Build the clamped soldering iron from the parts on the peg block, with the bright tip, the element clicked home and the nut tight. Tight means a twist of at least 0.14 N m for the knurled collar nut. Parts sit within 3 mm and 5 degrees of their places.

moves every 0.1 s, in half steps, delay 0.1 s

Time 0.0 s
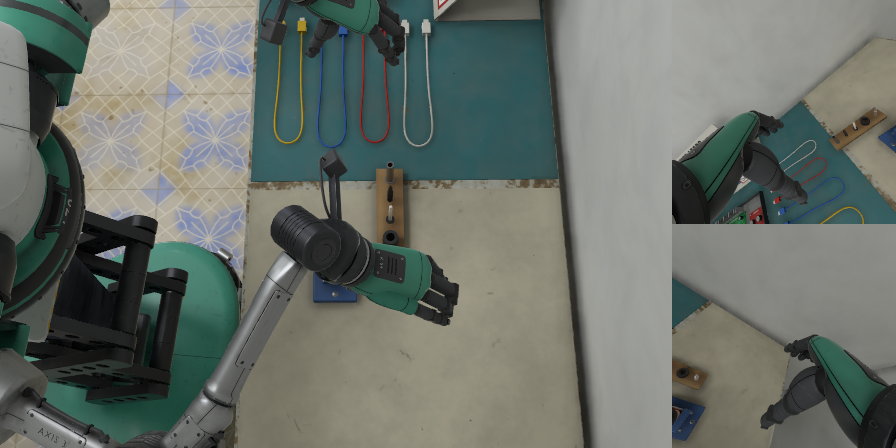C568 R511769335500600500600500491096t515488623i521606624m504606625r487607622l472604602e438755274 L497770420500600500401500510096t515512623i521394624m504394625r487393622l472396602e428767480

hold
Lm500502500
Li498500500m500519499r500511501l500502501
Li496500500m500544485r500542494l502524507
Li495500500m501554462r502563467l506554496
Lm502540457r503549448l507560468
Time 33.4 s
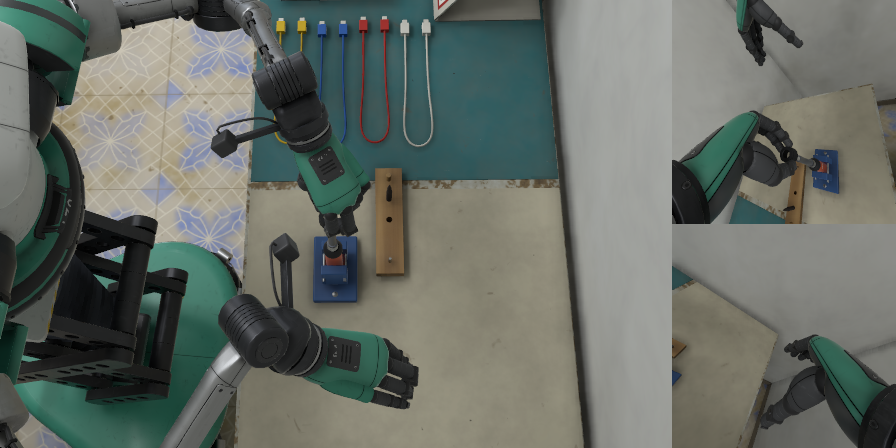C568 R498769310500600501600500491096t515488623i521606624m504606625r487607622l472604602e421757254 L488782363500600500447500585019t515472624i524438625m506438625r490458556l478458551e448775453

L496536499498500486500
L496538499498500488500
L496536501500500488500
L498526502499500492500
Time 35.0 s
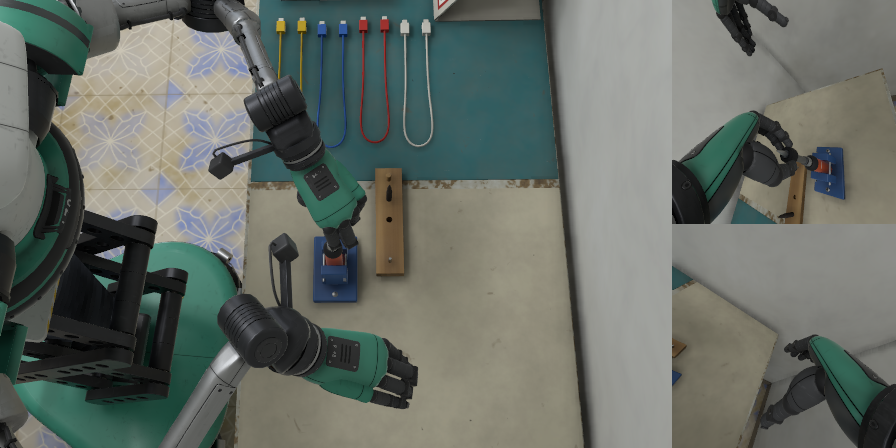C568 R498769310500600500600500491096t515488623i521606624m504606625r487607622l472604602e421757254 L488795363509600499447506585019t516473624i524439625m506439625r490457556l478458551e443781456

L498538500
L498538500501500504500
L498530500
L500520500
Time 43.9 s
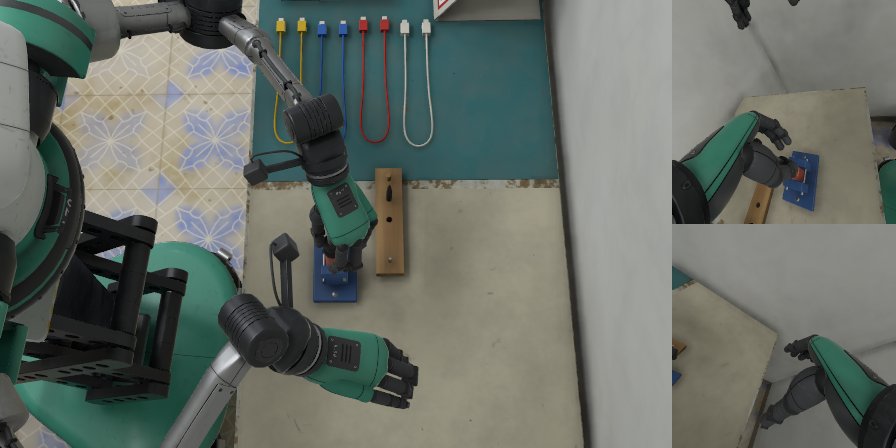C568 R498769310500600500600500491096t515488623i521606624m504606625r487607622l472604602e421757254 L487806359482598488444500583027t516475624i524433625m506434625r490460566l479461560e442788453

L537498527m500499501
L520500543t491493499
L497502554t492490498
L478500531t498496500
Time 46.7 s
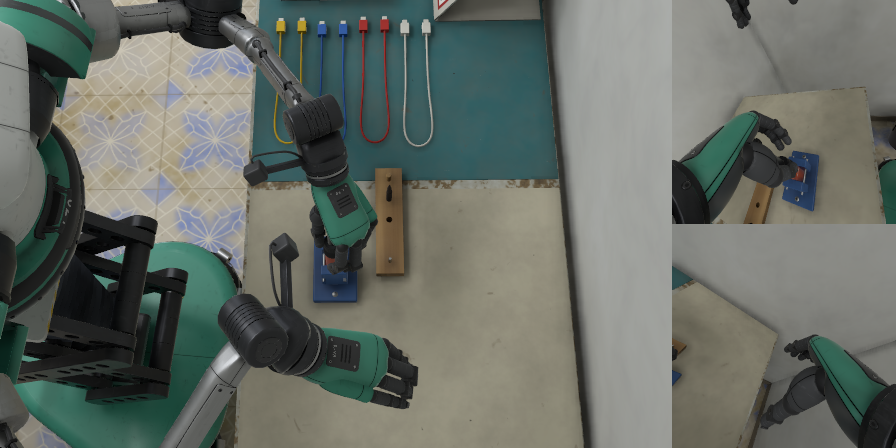C568 R498769309500600501600500491096t515488623i521606624m504606625r487607622l472604602e421757254 L487806359482598488444500583028t518476625i524433625m506434625r490460566l479461560e442788454

L537498527t494497499m500498500
L522498547t491496500
L500498559t490491499
L479502534t495494499
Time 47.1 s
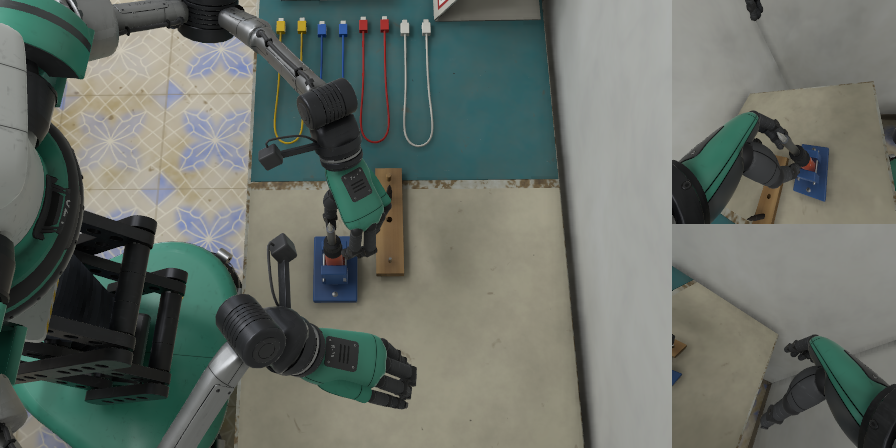C568 R498769310500600501600500491096t515488623i521606624m504606625r487607622l472604602e421757254 L492806366483598488443500582029t517476625i524433625m507432625r490460566l479461560e441787456

L472498496t498499500
L465500473t500501500
L454500468
L444500468i502505499
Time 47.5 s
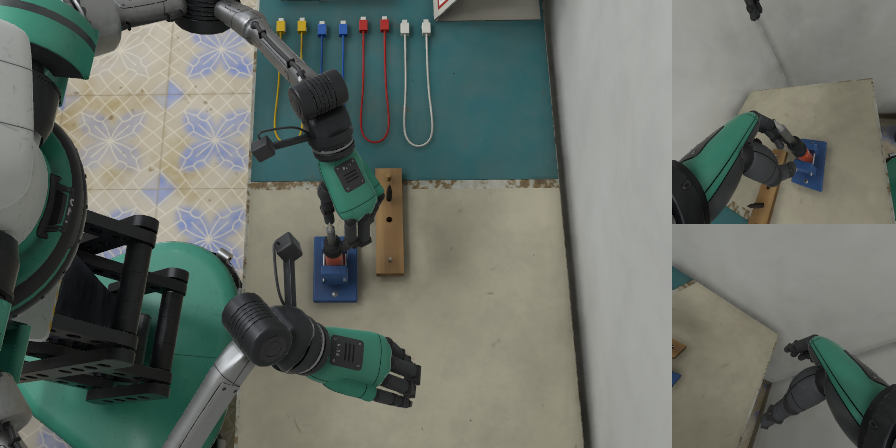C568 R499769310500600500600500491096t515488623i521606624m504606625r487607622l472604602e421757254 L488806367483598488443501582030t514474624i522426626m507432625r490460566l479461560e439787460

L453500474i501509498
L475500458i501511498m502501500
L500500443i500511498m504502501
L508498457i499509498
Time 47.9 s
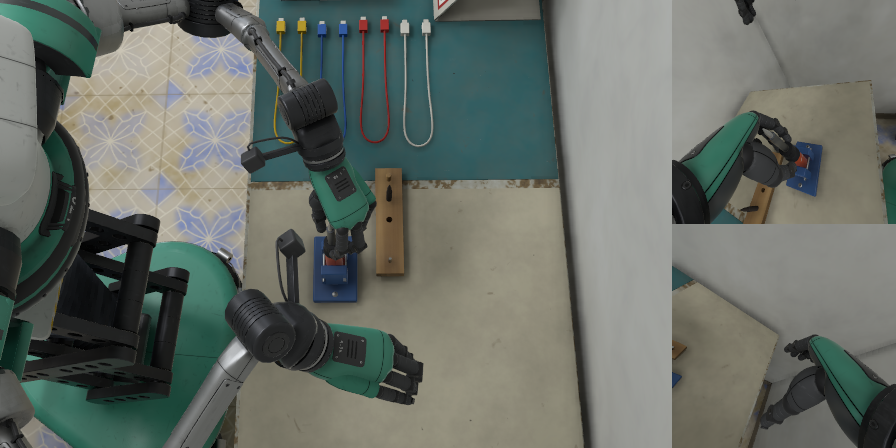C568 R499769311500600500600500491096t515488623i521606624m504606625r487607622l472604602e421757254 L488807364484598489441500581025t515474624i525432625m503437623r490460566l479461560e439788458

L515498492i499502500m504497502
L512498520505502493500i499497501m501499500
L501500524510500483500t500493499i500495501
L494500515515500476500
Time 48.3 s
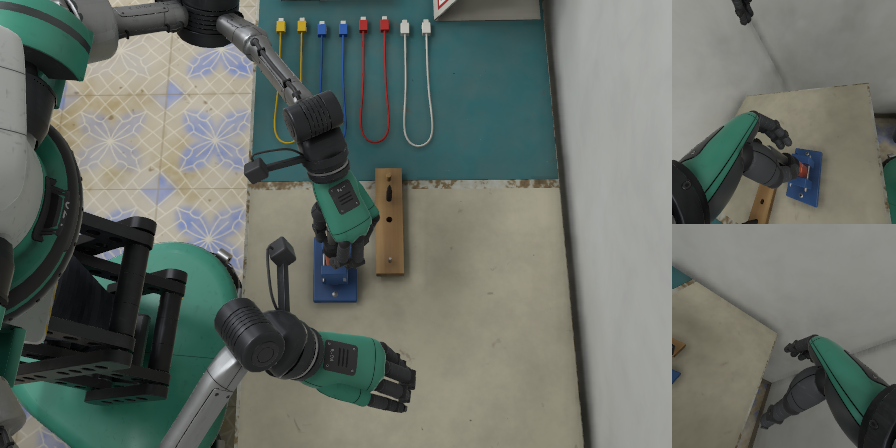C568 R497769309500600501600500490096t515488623i521606624m504606625r487607622l472604602e420757254 L488806361486599491444500583029t517478625i524435625m507432626r490460566l479461560e441788454

L493498505518500474500t498495499
L494498497512500483500t499499500
L496498497t500501500
hold
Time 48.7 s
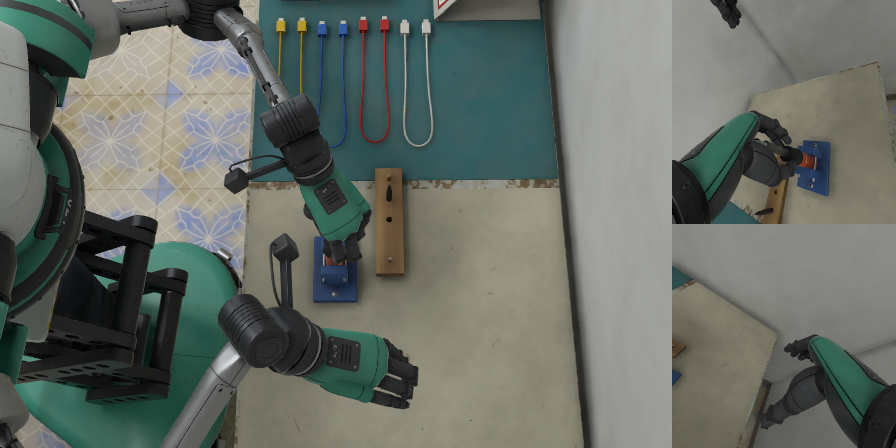C568 R498769309500600501600500491096t515488623i521606624m504606625r487607622l472604602e421757254 L488806363500600500443500582026t515473624i524432625m507432626r490460566l479461560e442786456

hold
hold
hold
Lt500496500i500504500m500506500
hold
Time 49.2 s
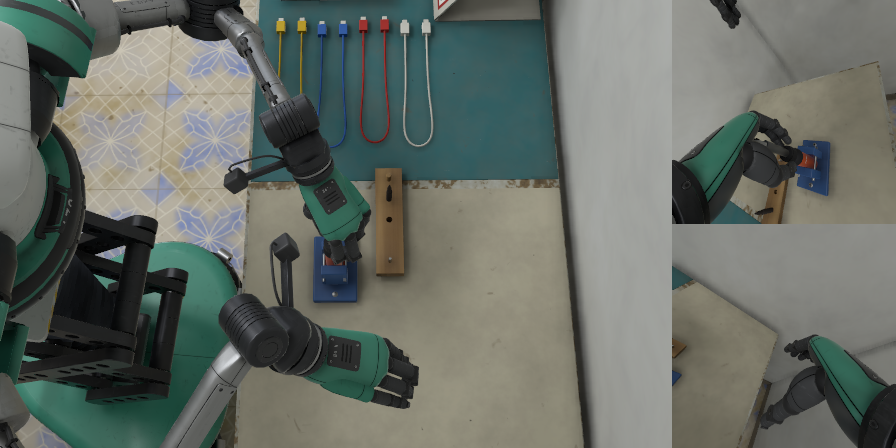C568 R498769310500600500600500491096t515488623i521606624m504606625r487607622l472604602e421757254 L488806363500600500443500582027t515474624i524432625m507432626r490460566l479461560e442786456

Lt500496500i500504500m500506500
Lt500501500i500504500m500501499
Li500505500
Lt500496499i499501500m499504499
Lt501487497i499504498m499508498r500500498l500499498
Lt501482495i498507497m499510496r500500497l501500497
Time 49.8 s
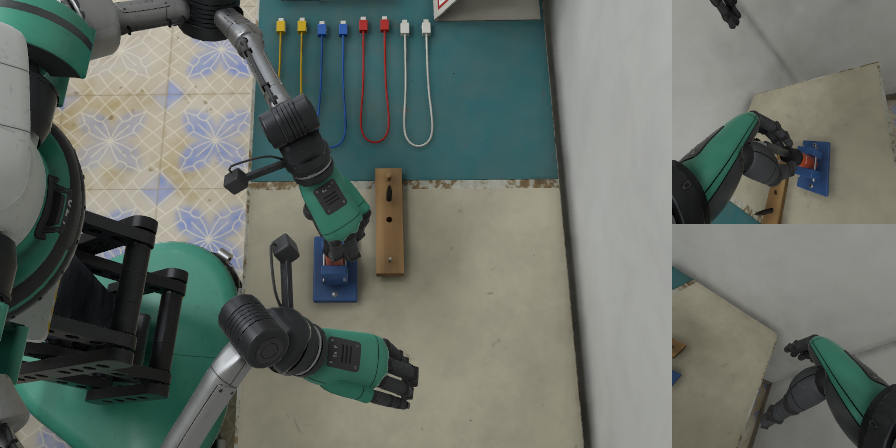C568 R498769309500600501600500491096t515488623i521606624m504606625r487607622l472604602e421757254 L488806363500600500443500582021t515473624i524438626m507436626r490460566l479461560e442786456

L500500502500514500500m500509496l501500497
L500500500500540500500r500500497l501500497e504490503
L500498500500558498500t501485496r500500497
L500498500500564500500r500500497l500500498
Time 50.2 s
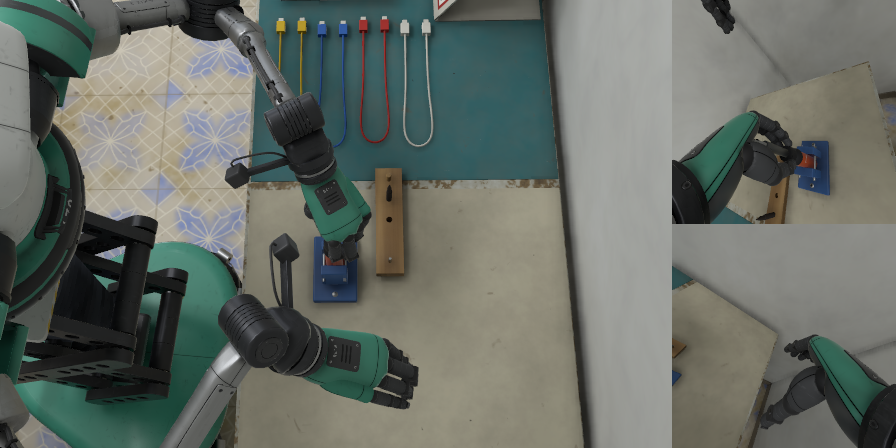C568 R498769310500600501600500491096t515488623i521606624m504606625r487607622l472604602e421757254 L488806363500600500454500589018t516470624i523437625m506438625r490460562l479461556e442785456

L498498500500566500500t497484495i499509497r500500497l500500498
L496498499498568500500t494482494i499511497m500509497l500500498
L498498500498554500500t492480493i499512496m500510496r500499497l500499498
L500498502500528500500t491479493
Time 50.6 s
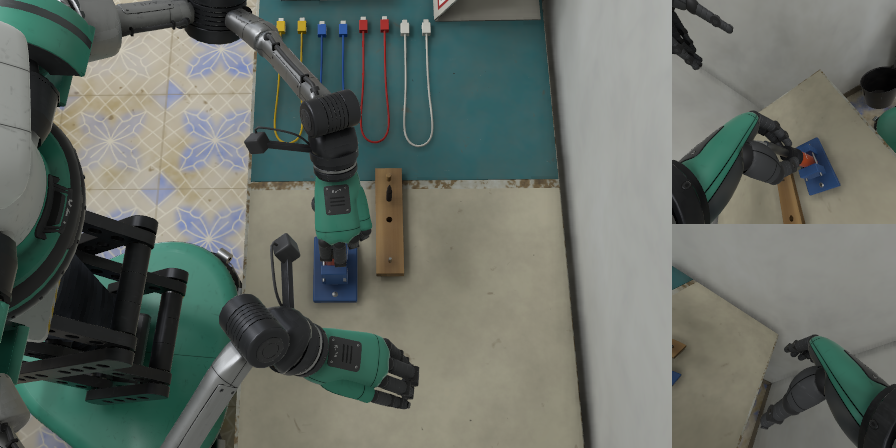C568 R498769310500600500600500491096t515488623i521606624m504606625r487607622l472604602e421757254 L488806363500600500492500600017t521470624i523437625m506439625r491460559l479461554e445784453

Li499510497l500499499
Lt490479492m500510495r499499499l500499499
hold
Lt495489497i499505499m500506498
Lt501500500i500501500m500501500r501501500l500501501
Lt501501500i500499500m500499500
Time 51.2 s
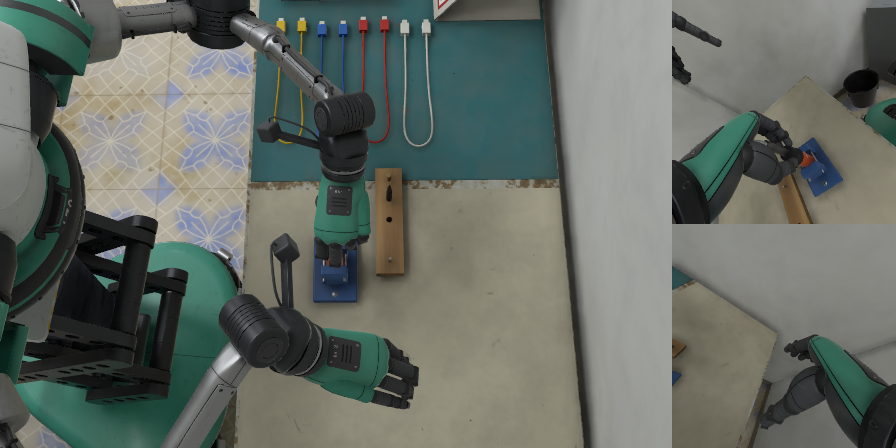C568 R498769310500600501600500491096t515488623i521606624m504606625r487607622l472604602e421757254 L488806363500600500510500600019t520471624i524436626m506438626r490459557l478460552e446784451

Lt500502500m500498500
Lt500502500i500498500m500498500
L498500500t500503500i500498500m500497500
Lt498505500i500494500m500492500r500501502l501500502
Lt496504500i500496500m501492499r499500505l500500503
Lt496502500m501496500r499500505
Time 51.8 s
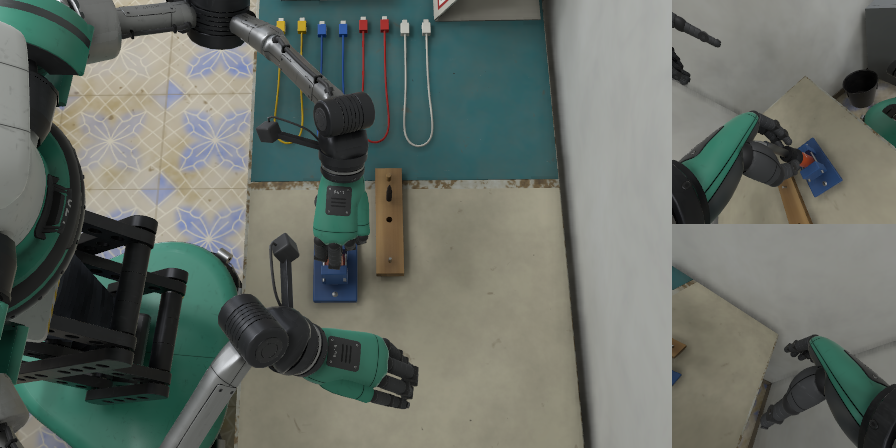C568 R498769310500600500600500491096t515488623i521606624m504606625r487607622l472604602e421757254 L488806363500600500510500599027t520475624i524433626m506433626r491460557l478460553e446784451

Lr499500503
Lt498500500m500501500r500500502l500500502
Lr500500502
Lr500500502
Lr500500502l501500502
Lr500500502
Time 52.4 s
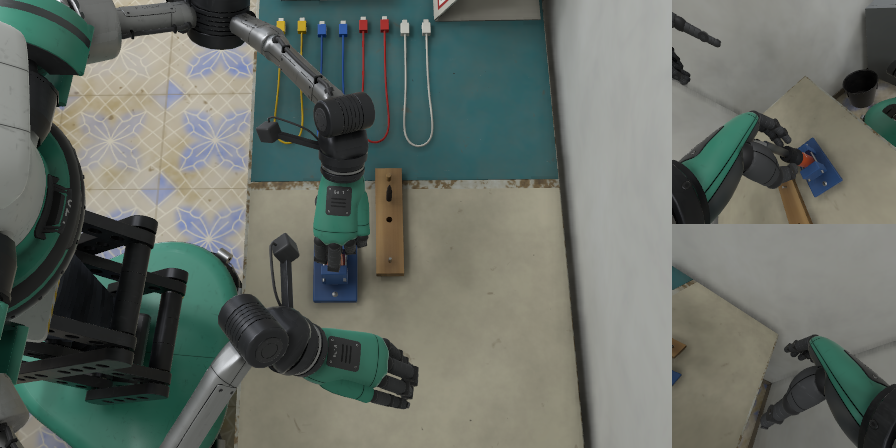C568 R498769310500600500600500491096t515488623i521606624m504606625r487607622l472604602e421757254 L488806363500600500510500599032t515477624i524430626m506429625r490460564l478460557e446784450

L500500500500480500500t500498500i500502500m500501500r500500502l501501502
L500500500500442500500t500492498i499505499m500504499r500499500l500501500
L500500502500412500500t500498500i500502500m500501500r500500501l500500501
L498500502500402500500t500492498i500504499m500504499r500500499l500500499
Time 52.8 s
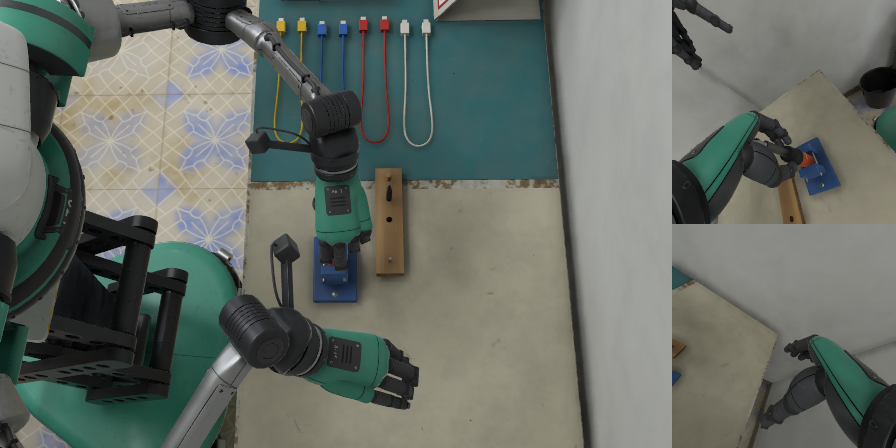C568 R498769309500600501600500491096t515488623i521606624m504606625r487607622l472604602e421757254 L488806363500600500484499599025t515473624i523434625m506432625r490459565l479461559e444784453

L498498500498422500500t500502501i500498501m500500501r500500501l500500501
L498498498498460500500i500498500
hold
hold
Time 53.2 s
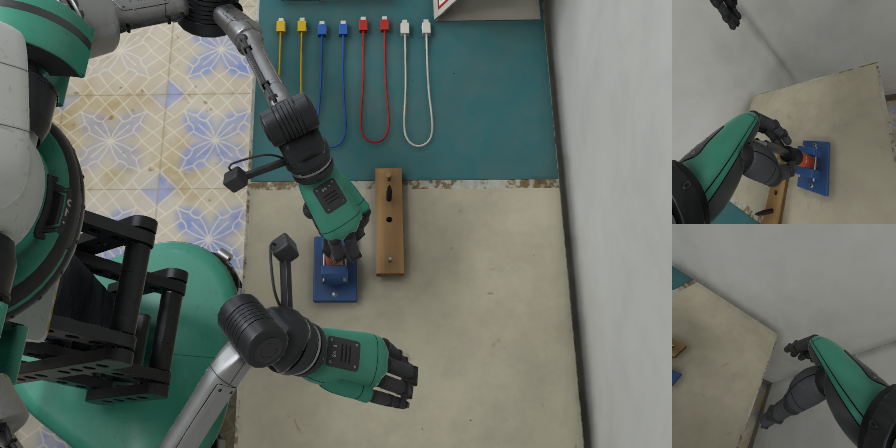C568 R498769310500600501600500491096t515488623i521606624m504606625r487607622l472604602e421757254 L488806363500600499444501583027t515474624i524432625m506432626r490460566l478461560e442785457

hold
Lt500494500i500504500m500506500
hold
Lt500494500i500504500m500506499
Lt500500499i500504500m500501499
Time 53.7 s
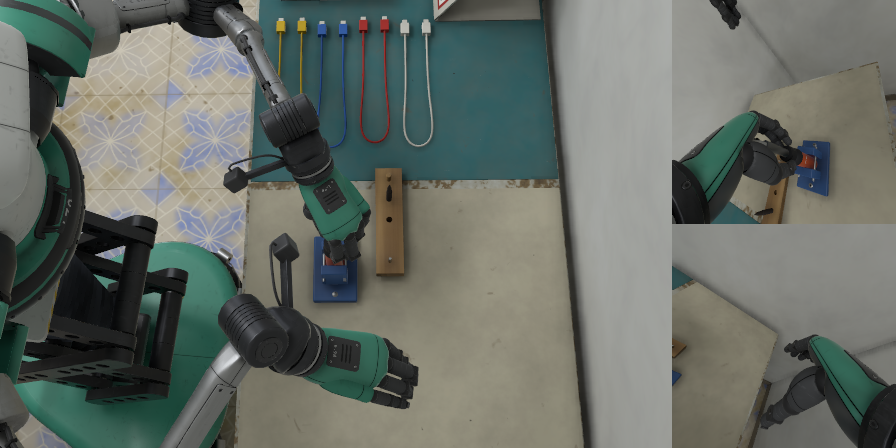C568 R498769310500600500600500491096t515488623i521606624m504606625r487607622l472604602e421757254 L488806363500600499444500583021t515471625i524435625m506436626r490460566l478461560e442785457

Lt500500499i500505500
Lt500492498i500501499m500504498r500500499
Lt501483496i499504498m500508497r500500497l501500498
Lt502480495i499506498m499509497
L500498500500514500500r500500497l501499497
L500498500502538500500r500500497
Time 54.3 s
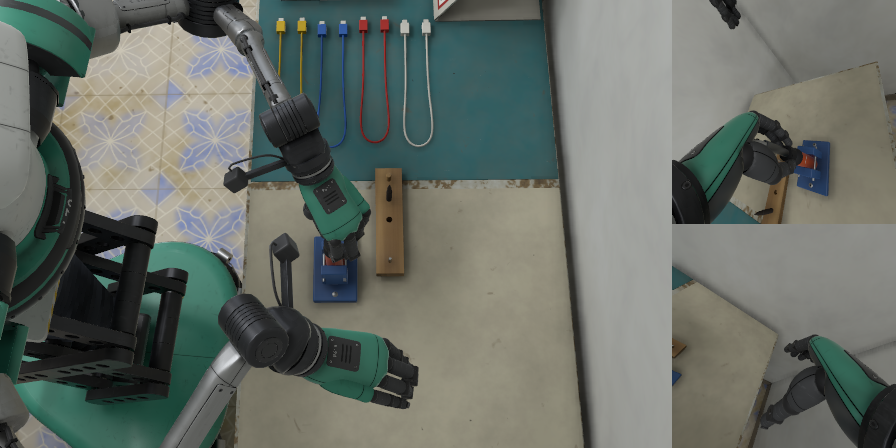C568 R498769310500600500600500491096t515488623i521606624m504606625r487607622l472604602e421757254 L488806363500600499444500583018t515470624i524437625m506437625r490460564l479461558e442785457

L500500498500558500500t501483495i498507498m500509497r500500497l501500497
L500500498500564500500r500500497l500500498
L498498498500566500500
L496498497500566500500t495481494i499510497r500499497l500500498
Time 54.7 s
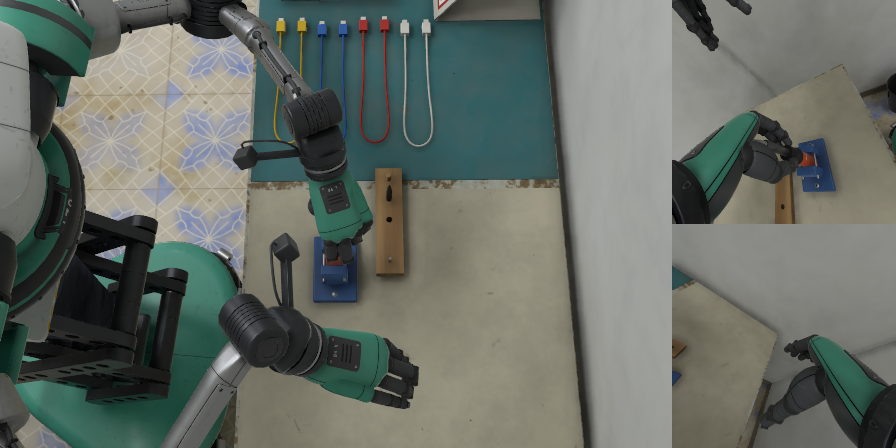C568 R498769310500600500600500491096t515488623i521606624m504606625r487607622l472604602e421757254 L488806363500600500469500595017t519469625i523436625m505438625r490460561l479460555e443784455

L496498499498554500500t493479492i499511496m501509496l500499498
L500498500t492477491i499510496m500510495r500499497l500499498
Lt491477491l500499498
L498498500500502500500t490477491i499510497m500510496r499499499
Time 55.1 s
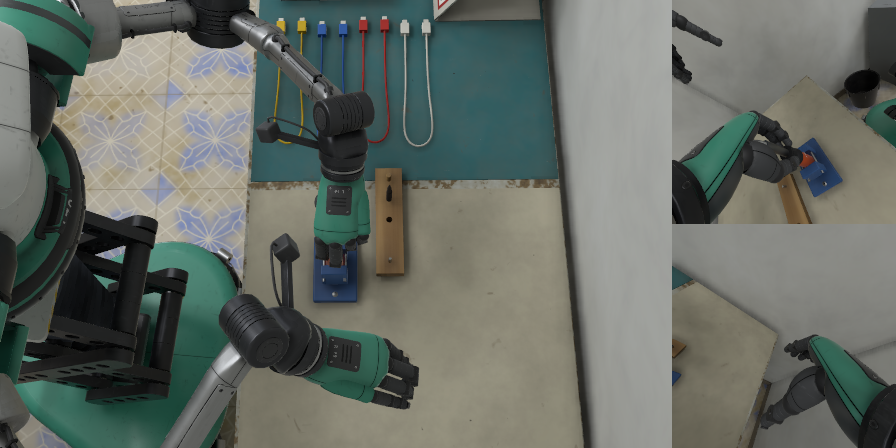C568 R498769309500600500600500491096t515488623i521606624m504606625r487607622l472604602e421757254 L488806363500600500509500600016t522469625i523437625m505438625r490459558l478459553e446784451

Lt489477491m501510496r499499499l500499499
hold
Lt494489497i499505499m501505498
Lt502500500i499500500m499500500r501501500l500501500
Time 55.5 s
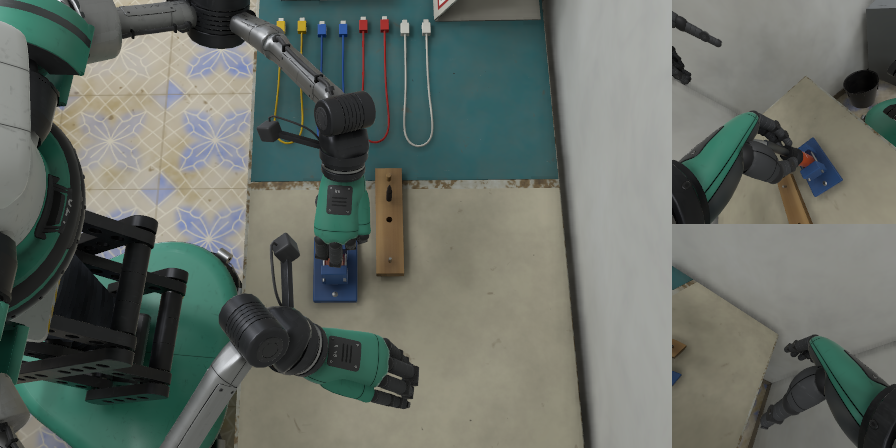C568 R498769310500600500600500491096t515488623i521606624m504606625r487607622l472604602e421757254 L488806363500600500510500600017t519469624i524437625m506438625r490458556l478458551e446783451

Lt502500500i500499500m499499500
Lt502501500m500498500
Lt501501500i500498500m500498500
Lt501502500i500497500m500497500
Lt498506500i500494500m500493500r499500503l501500501
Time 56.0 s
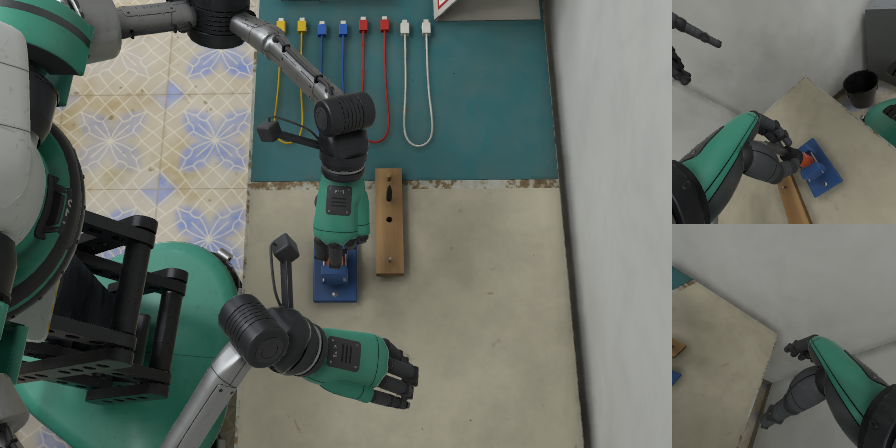C568 R498769310500600500600500491096t515488623i521606624m504606625r487607622l472604602e421757254 L488806363500600500510500599021t521472625i523435625m505436626r491459556l478459551e446783451

Lt495505500i500497500m501494500r500501504l501501505
Lt495503499i500498500r500501507
Lt496501499l500501503
Lr500501503l500500502
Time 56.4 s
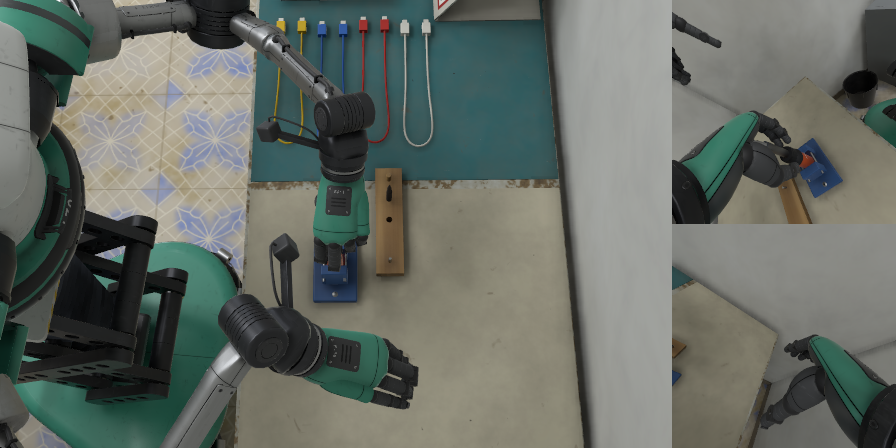C568 R498769310500600500600500491096t515488623i521606624m504606625r487607622l472604602e421757254 L488806363500600500510500599032t518477625i523430625m506430626r491460561l479460555e446783451

Lr500500502l500500502
Lt499500500r500500502
Ll500500502
hold
L500492500t500504500i500496500m501496499
L500476500500498500500
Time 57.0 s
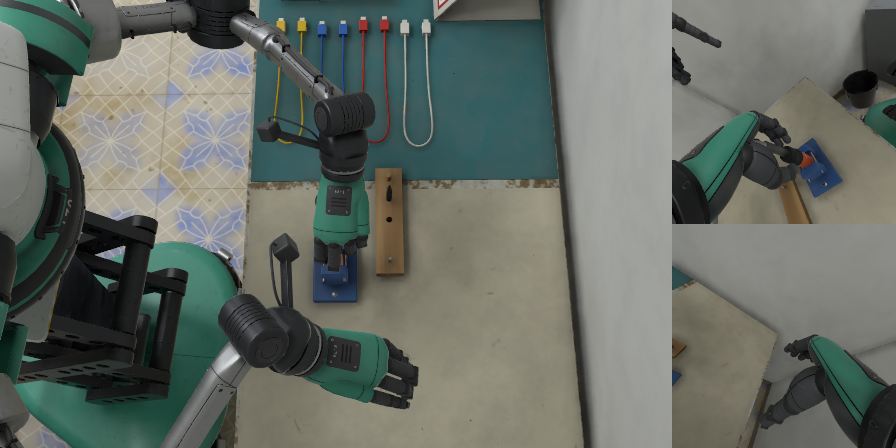C568 R498769310500600500600500491096t515488623i521606624m504606625r487607622l472604602e421757254 L488806363500600500510500599033t515477624i523430625m506429626r491460565l478461558e446783451

L500454500500490500500t500503500m500497500
L498432500500480500500
L498414500500470500500
L498404500500466500500e513454506
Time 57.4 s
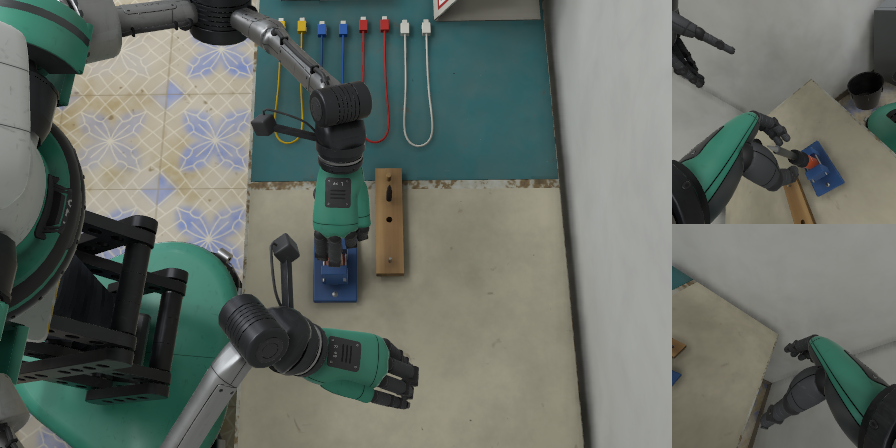C568 R498769310500600500600500491096t515488623i521606624m504606625r487607622l472604602e421757254 L488798363500600500503500600040t515481624i523426625m506425625r491460565l478460559e447780451

L496404503500466500500
L487412506500470500500
L470430514500478500500
L450448526
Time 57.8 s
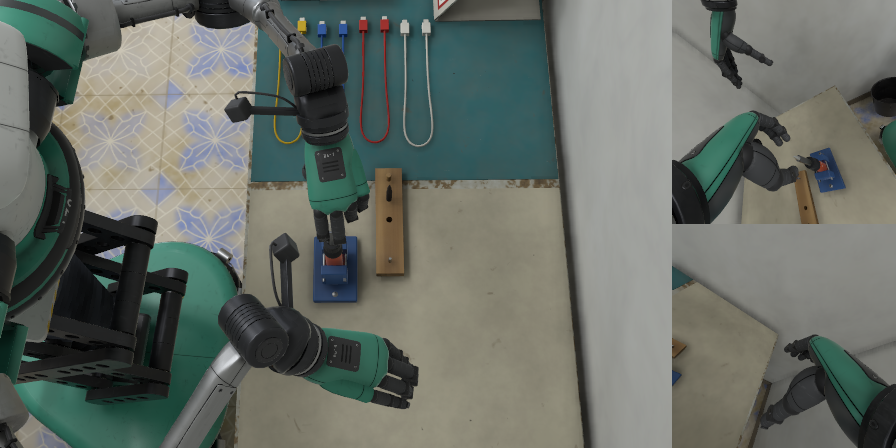C568 R498769310500600501600500491096t515488623i521606624m504606625r487607622l472604602e421757254 L487779364500600500480500598040t515481624i523426625m506425625r491460565l478460559e449772452

L441464530
L448474527
L463484519
L483494508
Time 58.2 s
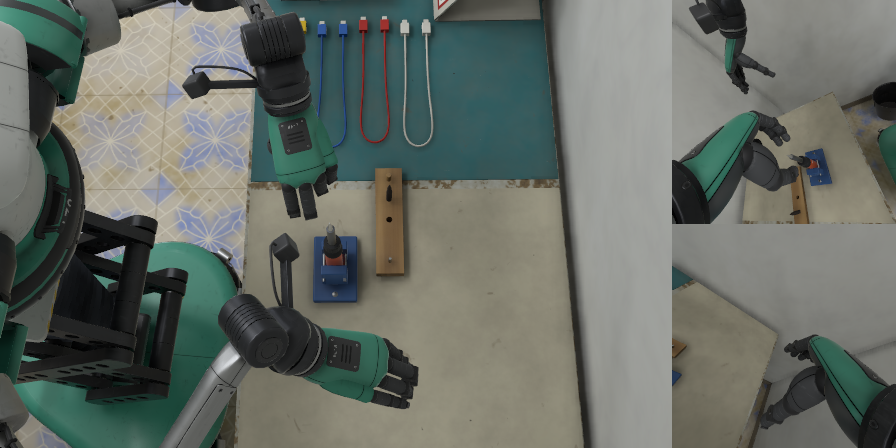C568 R498769310500600501600500491096t515488623i521606624m504606625r487607622l472604602e421757254 L476770369500600499475501597040t515481624i523426625m506425625r491460565l478460559e447769458

L496500501
hold
L500500500502500500500
hold
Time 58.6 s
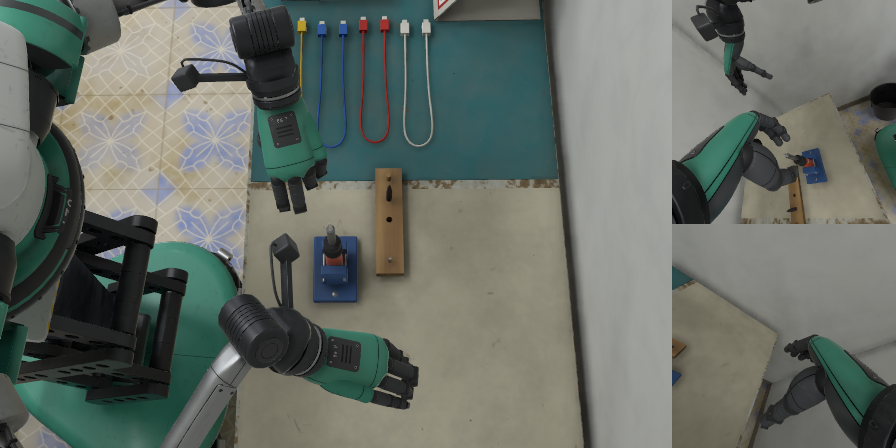C568 R498769309500600501600500490096t515488623i521606624m504606625r487607622l472604602e421757254 L474770370500600500475500597040t515481624i523426625m506425625r491460565l478460559e446769459

hold
hold
hold
hold
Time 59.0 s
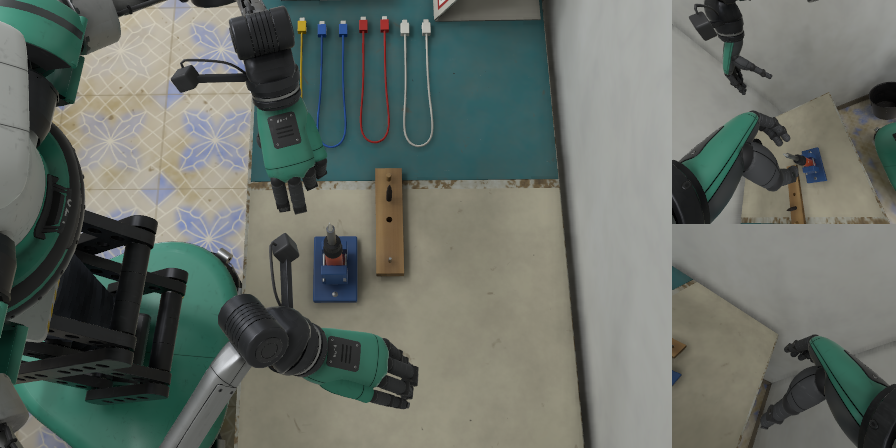C568 R498769310500600500600500491096t515488623i521606624m504606625r487607622l472604602e421757254 L474770370500600500475500597040t515481624i523426625m506425625r491460565l478460559e447769459

hold
hold
hold
hold
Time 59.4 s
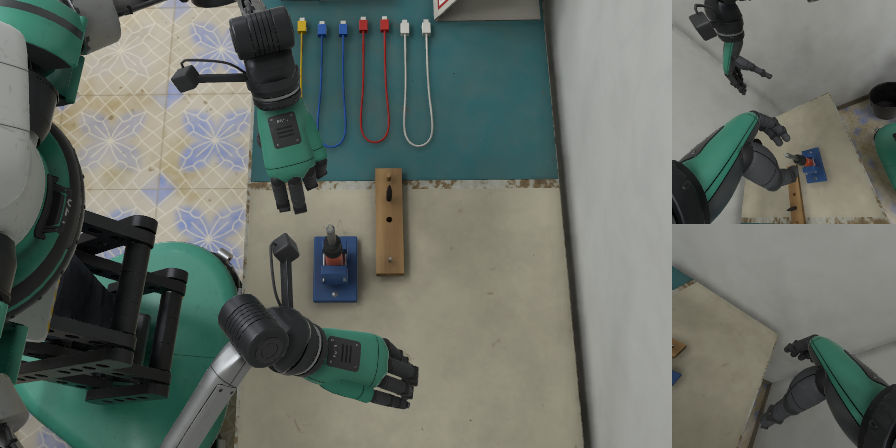C568 R498769310500600500600500491096t515488623i521606624m504606625r487607622l472604602e421757254 L474770370500600500475500597040t515481624i523426625m506425625r491460565l478460559e447769459

done
